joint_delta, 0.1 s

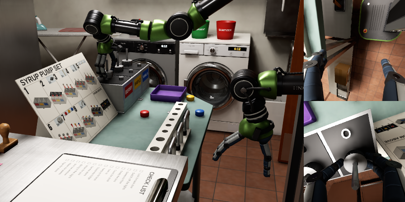R joints -5 47 51 -40 -109 -80, 708 -235 963, 0 0 -100, 26 97 0, 48, tips 0 -32 144, 12 32 146, -12 33 146. L joints -4 -53 138 1 -110 2, 131 219 846, 25 0 -97, -97 3 -25, 126, tips 0 75 145, 12 -74 147, -12 -74 147. Torso joints 661. Base. Camera 182 1075 1340, 23 -91 -34, -97 -24 -1

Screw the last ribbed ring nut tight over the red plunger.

R498426638502634237503t500499500i500500500m500502500 L499499500500501501500i500500500m500500500 B500500500
